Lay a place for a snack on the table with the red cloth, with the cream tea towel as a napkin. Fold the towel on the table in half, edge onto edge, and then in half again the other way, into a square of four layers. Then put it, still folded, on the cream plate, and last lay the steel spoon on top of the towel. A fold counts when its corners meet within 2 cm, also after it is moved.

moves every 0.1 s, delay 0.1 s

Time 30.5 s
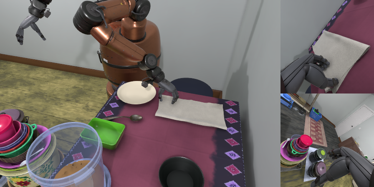C537 R372585473500600499410500457080t513490603i518589604m503590605r489590602e418502549 L529650435499600500405498530044t513489604i517432605m503432605r490432602e449554445

Li501500501
hold
hold
L499504500500500500500
hold
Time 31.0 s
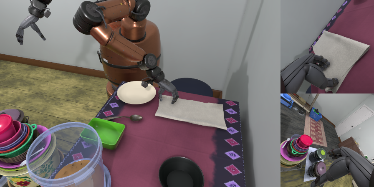C537 R372585473500600499410500457080t513490603i518589604m503590605r489590602e418502549 L529650435499600500405499530044t513489604i518433606m504433605r490432602e448554445

Li500499500
L499503500t500500501
Lm499499501
Li500499500
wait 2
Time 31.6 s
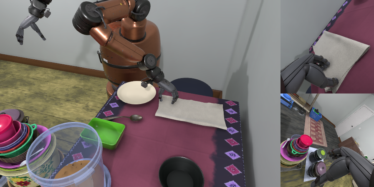C537 R372585473500600499410500457080t513490603i518589604m503590605r489590602e418502549 L529650435500600500405500530044t512488605i518433606m503432605r490432602e448554446

Lt500501500
L499504501500500500500
Lt500494499i500504500m500502500r500506500
Lt501480496i500511498m500506499
L500503500t503469491i500518496m500510497
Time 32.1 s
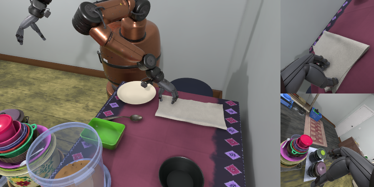C537 R372585473500600499410500457080t513490603i518589604m503590605r489590602e418502549 L529650435500600500405500530042t512487605i517434606m503433605r490435602e447555446

Lt503470490i500518496m500511498r500504500
Lt502480492i500514496m500510498r500506500
L500502501t500496500i500505500m500507500r500508500
Lt499504504i500502501m500503501r500507500
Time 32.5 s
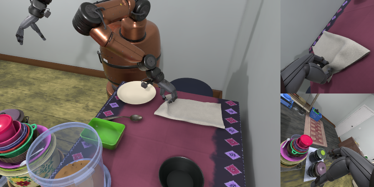C537 R372585473500600499410500457080t513490603i518589604m503590605r489590602e418502549 L529651435500600500405500530001t515460597i518449603m503444603r490441602e448555446

L499503500t499507504i500501501r500506500
Lt499507504m500501501r500505500
Lt499507503i500499501r500504500
L499503500t499505502r500502500
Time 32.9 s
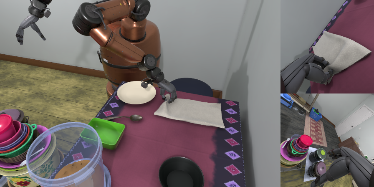C537 R372585473500600499410500457080t513490603i518589604m503590605r489590602e418502549 L529651435500600500405500530006t514466602i518450604m503446604r490449603e447555446

Lt499507501i500496501m500498501r500497500
Lt500510502i500493502m500496502r500493500
Lt500510502i500492502m500495502r500492500
Lt500510502i500491502m500495502
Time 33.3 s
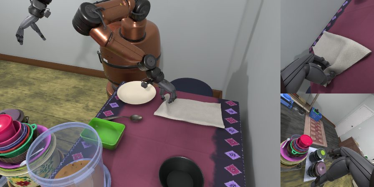C537 R372585473500600499410500457080t513490603i518589604m503590605r489590602e418502549 L529651435500600500405500530013t513473603i518449604m503446604r490445603e447555446

Lt500509501i500491501m500495501
Li500491501m500495501
L500503500t500507500i500491501m500495501
Lt500495500i500500501m500500501r500506500
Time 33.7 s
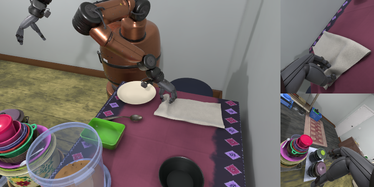C537 R372585473500600499410500457080t513490603i518589604m503590605r489590602e418502549 L529650435500600500405500530023t513479604i517444605m503443604r490441603e447555446

Lt501482496i500508499m500504500
Lt503470489i500515496m500508498
Lt504470486i499517494m500509497
R500500500 Li499513495m500508498r500503500
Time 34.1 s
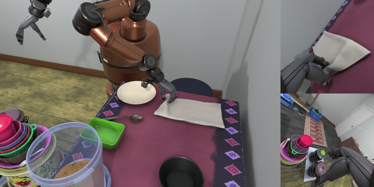C537 R373585473500600499410500457080t513490603i518589604m503590605r489590602e418502549 L529651435500600500405500530002t514463600i518450604m503447604r490447603e447555446

Lt502483491i499513495
L500503501t503483491i500514495
Lt503482491i500515495m501507498r500503500
Lt503481490i500515494
Li500516494
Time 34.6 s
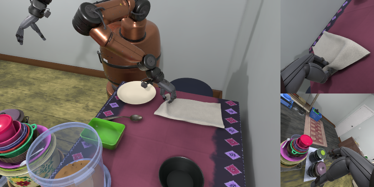C537 R372585473500600499410500457080t513490603i518589604m503590605r489590602e418502549 L529651435500600500405500530000t514461600i517449604m503449604r490450603e447555446

Lt503480489i500517493m500508497r500502499
hold
hold
L499504499r500501500
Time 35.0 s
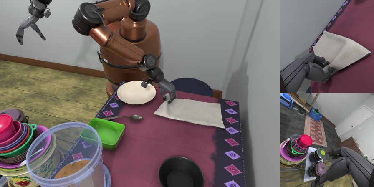C537 R372585473500600499410500457080t513490603i518589604m503590605r489590602e418503549 L529650435500600500405500530000t515461601i520450604m503451604r490453602e447555446

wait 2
L504492499500500500500
L509481497500501499500e499491501
L515469496499501498500t501480489m501506498r500501500e499488502
L519461496499500498500i496518493e504480500
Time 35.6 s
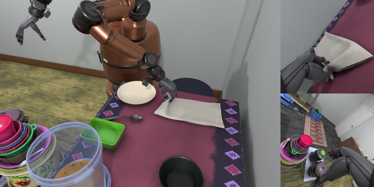C537 R372585472500600499410500457080t513490603i518589604m503590605r489590602e418503549 L531647435501600500405501530000t515460600i520449605m503453603r490453602e447553446

L525460495499500498500e515472495
L531463493t502480488i497520492m500506497r500501500e525470491
L537470492500500499500r500501500e532476488
L542480491e537486485
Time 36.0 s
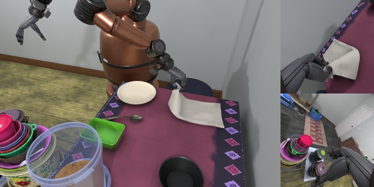C537 R372585473500600499410500457080t513490603i518589604m503590605r489590602e418503549 L541630432504600499405504531000t514459600i516448605m503453603r490454602e453542444

L543499491r500501500e538506482
L541516491
L534529492
L526534495
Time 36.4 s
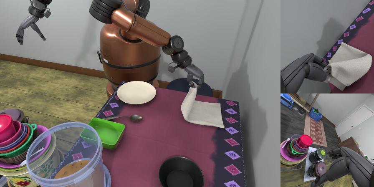C537 R372585473500600499410500457080t513490603i518589604m503590605r489590602e418503549 L560629428504600499405504531000t514459600i514448605m503454603r490455602e469544437

L518530498
L511522498
L505512499
hold
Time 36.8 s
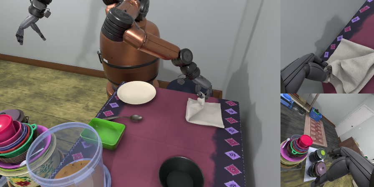C537 R372585473500600499410500457080t513490603i518589604m503590605r489590602e418503549 L568641426504600499405504531000t514459600i514448605m503454603r490456602e477558433

hold
hold
hold
L507505498
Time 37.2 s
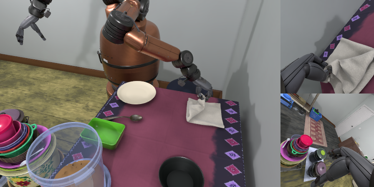C537 R372585473500600499410500457080t513490603i518589604m503590605r489590602e418503549 L569642426504600499405504531000t514459600i514448605m503454603r490456602e477559433

L513511496500499499500
L514513495
L512511495t503481489
L507506498t502488494i503516494m501502499r500497500
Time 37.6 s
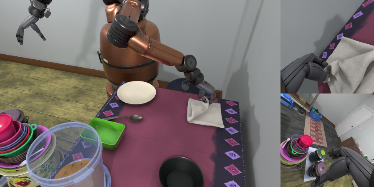C537 R373585473500600499410500457080t513490603i518589604m503590605r489590602e418503549 L573647425505600499405505530000t514459600i514448605m503454603r490456602e481563432

L502502499t500504501i503506498m501496501r500493500
L500500500t499516504i503499500m501492502r500492500
Lt497518504i502497500m500491502r500492500
Lt497518503
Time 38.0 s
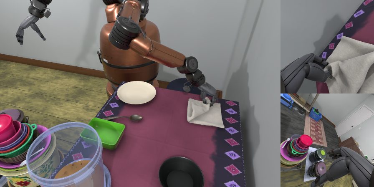C537 R372585473500600499410500457080t513490603i518589604m503590605r489590602e418503549 L574648424505600499405505530005t514466602i517449605m504449605r490449602e483565432

Lt499508501m500498500
Lt500502500
L502500500
L508500498t500498500
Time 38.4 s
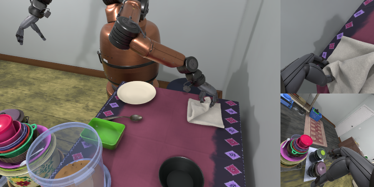C537 R372585473500600499410500457080t513490603i518589604m503590605r489590602e418503549 L575648424505600499405505530020t512477604i518445606m504445605r490445602e483565432

L514500496
L517499494
L518499494
L518500495e520497499
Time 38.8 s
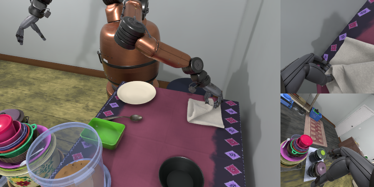C537 R372585473500600499410500457080t513490603i518589604m503590605r489590602e418503549 L581648422505600499405505530018t512476604i518445606m504445605r490445602e488565432

L517498495
L517490495
L513481495
L494474495
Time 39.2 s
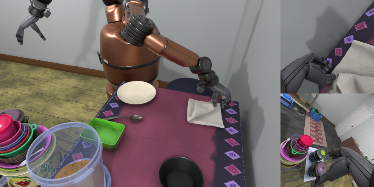C537 R372585473500600499410500457080t513490603i518589604m503590605r489590602e418503549 L588645420505600499405505530018t512476604i518445606m504445605r490445602e496562431

L473471496
L463472497
L464476498
L472483498
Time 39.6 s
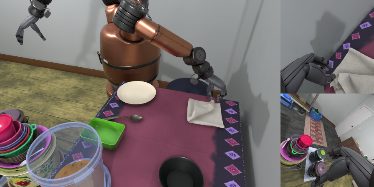C537 R372585473500600499410500457080t513490603i518589604m503590605r489590602e418503549 L577633418505600498405505530018t512476604i518445606m504445605r490445602e488550432

L481489499
L490494499
hold
L500500500
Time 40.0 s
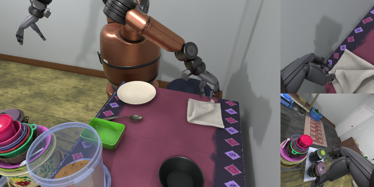C537 R372585473500600499410500457080t513490603i518589604m503590605r489590602e418503549 L570629418505600499405505530018t512476604i518445606m504445605r490445602e481542435

hold
L499501501t500506500i500494499m500494500r500493500
L495507505t500508500i500493499m500492500r500492500
L489515509500499500500i500493500
L484523513500498500500
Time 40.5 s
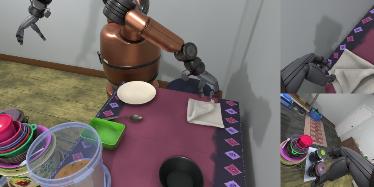C537 R372585473500600499410500457080t513490603i518589604m503590605r489590602e418503549 L569631419505600499405505530026t512480604i518441605m504441605r489440602e480544435

L482528514500498500500
L488526510
L494522506
L498518502
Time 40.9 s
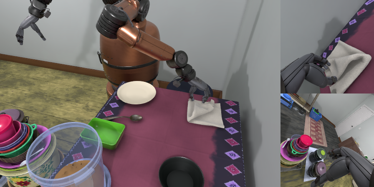C537 R372585473500600499410500457080t513490603i518589604m503590605r489590602e418503549 L562641424505600499404505528034t512484604i518437605m504437605r489437602e472556435

L500514500t500497500i499504500m500503500r500503500
L501508500t501493499i499504499m500501500
L503502500t500496500i500505500m500504500r500504500
L503500499t500496500i500504500m500504500r500504500
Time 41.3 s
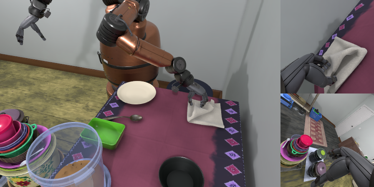C537 R372585473500600499410500457080t513490603i518589604m503590605r489590602e418503549 L562648424505600499404505528030t513481604i517440605m504439605r489439602e471563435

L503499499i500504500m500504500r500505500
L503499499t500497500i500505500m500505500r500505500
L503499499t500497500i500505500m500505500r500505500
L503500499t500497500i500504500r500505500
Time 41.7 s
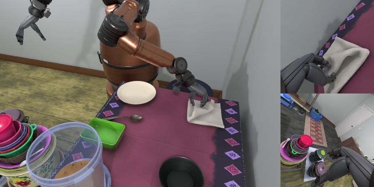C537 R372585473500600499410500457080t513490603i518589604m503590605r489590602e418503549 L563648424505600499404505528021t513478604i517445605m504443605r489445602e473563434

L503500500t500497500i500505500m500505500r500505500
L504500500t500497500i500505500m500505500r500505500
Lt500496500i500505500r500505500
L502500500t500496500i500505500m500505500r500505500
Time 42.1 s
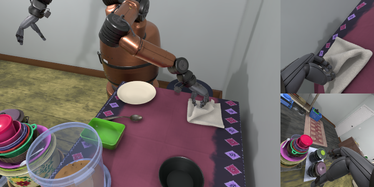C537 R372585473500600499410500457080t513490603i518589604m503590605r489590602e418503549 L565648423505600499404505528012t513474604i518450605m504449605r489450602e474563434

Lt500496500i500505500m500505500r500505500
Lt500496500i500505500m500505500r500505500
Lt500496500i500506499m500505500r500505500
L500499500t500496500i500506498m500505500r500505500
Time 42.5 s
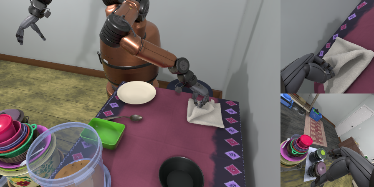C537 R372585473500600499410500457080t513490603i518589604m503590605r489590602e418503549 L565648423505600499404505528002t513470604i518456606m504455605r489456602e474563434

Lt500495500m500505500r500504500
Lt500494500m500505500
hold
Lt501487496i499506498m500504498
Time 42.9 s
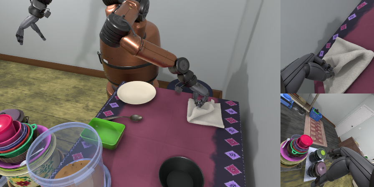C537 R372585473500600499410500457080t513490603i518589604m503590605r489590602e418503549 L565648423505600499404505528000t513469605i518458605m503459606r489461602e474563434

L500500500t502477490i498512495m501507496
Lt503471485i498517492m501509494
Li498517492
Lt504472486
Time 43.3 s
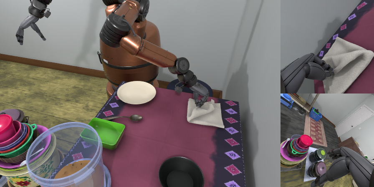C537 R372585473500600499410500457080t513490603i518589604m503590605r489590602e418503549 L565648423505600499404505528000t512467605i516458605m504460606r489462602e474563434

hold
hold
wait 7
L502496496500506500500
L504491492500514501500e501508500
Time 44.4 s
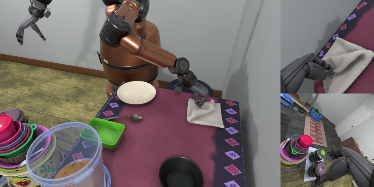C537 R372585473500600499410500457080t513490603i518589604m503590605r489590602e418503549 L565648423505600499404505528000t513466605i518458605m503461605r489462602e474563434

L507487489500522501500e505511499
L509485486499527500500
L509483484499530500500
L509483484500531500500
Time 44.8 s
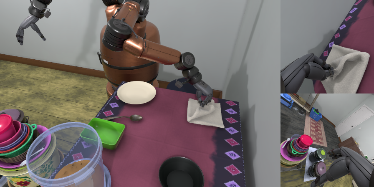C537 R372585473500600499410500457080t513490603i518589604m503590605r489590602e418504549 L568643418504600497417505555000t513466605i518458606m503461605r489462602e476568433

L510487484500531500500
L510491483500531501500
L510495483499531501500
L510498483499531501500
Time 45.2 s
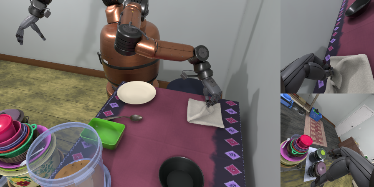C537 R372585473500600499410500457080t513490603i518589604m503590605r489590602e418504549 L572637411503600496451504587000t513466605i518458606m503461605r489462602e488572432

L510504483500531500500e537513504
L509509482500531500500e538517507
L509512483499530501500e539517510
L509512484499527501500
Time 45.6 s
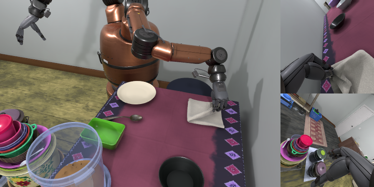C537 R372585473500600499410500457080t513490603i518589604m503590605r489590602e418503549 L576639403500600496496504600000t513466605i518458606m503461605r489462602e504577434

L507509488499521500500
L504506492500515500500
L502503496500508500500
hold
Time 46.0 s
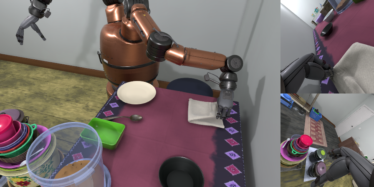C537 R373585473500600499410500457080t513490603i518589604m503590605r489590602e418503549 L578643398498600496528505596000t513466605i518458606m503461605r489462602e517581438

hold
hold
hold
L501504496
L502509492
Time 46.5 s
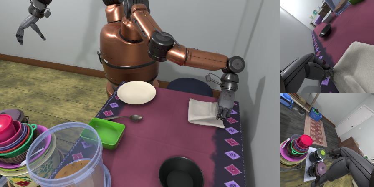C537 R372585473500600499410500457080t513490603i518589604m503590605r489590602e418503549 L579643398498600496530505595000t513466605i518458606m503461605r489462602e518581438

L502511491
L502509492t503474487i497516492
L501505496t502482491i498510495m500503497r500496500
Lt500497497i499496500m500493499r500490500
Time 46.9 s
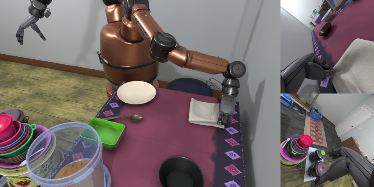C537 R372585473500600499410500457080t513490603i518589604m503590605r489590602e418503549 L579647394498600496530505595000t513466605i519458606m503461605r489462602e521583439

Lt499508500i499490500m500487501r500489500
L500500500t500511500i500489499m501486500r500488500
Lt500512501i500491499m501489500r500492500
Lt500506501i500496500m500496500
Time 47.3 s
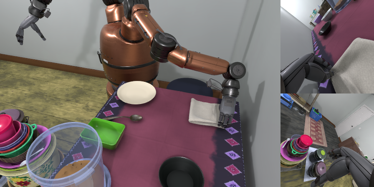C537 R372585473500600499410500457080t513490603i518589604m503590605r489590602e418503549 L579648394498600495530505595008t512470604i518450605m503450605r489451602e521583440

Lt500501500
L500499499t500499500
L500499492m500501500
L500498485
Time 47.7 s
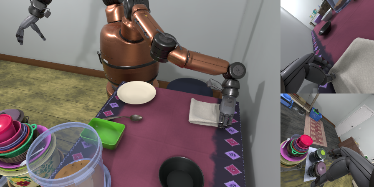C537 R372585473500600499410500457080t513490603i518589604m503590605r489590602e418503549 L579648394498600496530505595017t513475604i518446605m503446605r489446602e521583440

L500489483
L500479487500498500500e496491497
L500479503500491499500
L498486520501485500500
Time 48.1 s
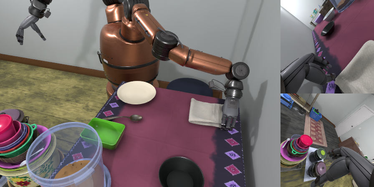C537 R373585473500600499410500457080t513490603i518589604m503590605r489590602e418503549 L579643388498600496529505596016t513475604i518446605m503446605r489446602e522581439

L497490528502483500500
L498493530502483500500
L498495530502482500500e476497494
L498495530502482500500e478497495
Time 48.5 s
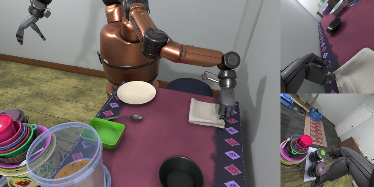C537 R372585473500600499410500457080t513490603i518589604m503590605r489590602e418503549 L579638398499600497506503600016t513475604i518446605m503446605r489446602e511577435

L498495528502484500500e481496496
L499495524501486500500e484495497
L499496517501489500500e489496498
L499498511501493500500e492498499
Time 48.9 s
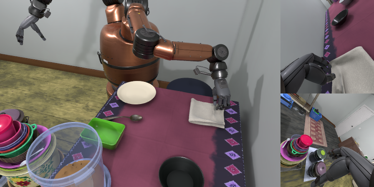C537 R372585473500600499410500457080t513490603i518589604m503590605r489590602e418503549 L578636410500600499481501598016t513475604i518446605m503446605r489446602e502576433

L500499506
hold
hold
hold
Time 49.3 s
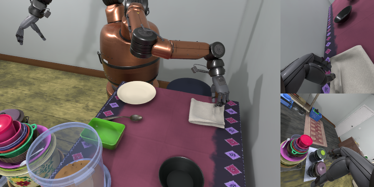C537 R372585473500600499410500457080t513490603i518589604m503590605r489590602e418503549 L578636413500600500475500597016t513475604i518446605m503446605r489446602e501575433

L501501501500494500500t500506500i500494500m500494500r500494500
L501501503500488500500
L501502506500481500500
L502502508500476500500
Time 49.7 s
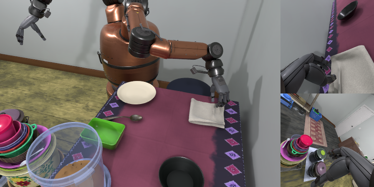C537 R372585473500600499410500457080t513490603i518589604m503590605r489590602e418503549 L578636414500600500463500593026t512479604i518441605m503441605r489441602e499574433

L503503508501474500500e482496499
L503503508501473500500e481495499
L503504508500472500500e483493499
L502505508500472500500e487493500
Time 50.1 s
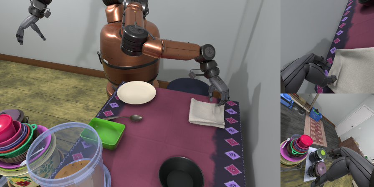C537 R373585473500600499410500457080t513490603i518589604m503590605r489590602e418503549 L580638417499600500430499571028t512481604i518440605m503440605r489440602e492572432

L503506509500473500500
L503509509500475500500
L502512508501480500500
L502511506501486500500
